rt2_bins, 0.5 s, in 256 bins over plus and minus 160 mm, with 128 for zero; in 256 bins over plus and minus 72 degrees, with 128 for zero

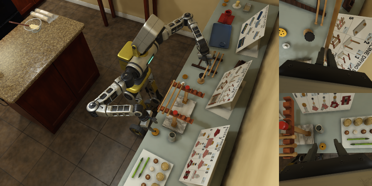R 338 -389 263, 45 8 -89, 17 -98 0, 55. L 476 279 248, 40 1 -92, 92 1 40, 10. Base. Camera 633 -856 1572, -33 42 -84, 87 49 -10

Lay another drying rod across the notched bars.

0 128 128 128 128 128 128 129 141 36 151 127 127 129 254 128 128 128
